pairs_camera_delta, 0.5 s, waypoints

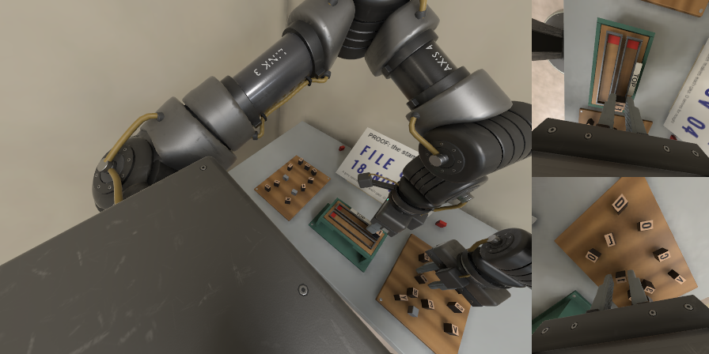R 409 251 444, 0 59 81, 37 75 -55, 26. L 276 122 449, 0 59 80, 72 -56 41, 17. Base. Camera 549, 0 -59 -81

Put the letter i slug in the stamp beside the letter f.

R: position x=+0 y=+5 z=+7 | L: position x=+1 y=+8 z=+8 rotation rx=+0.0 ry=+0.0 rz=-0.1 grip=-16
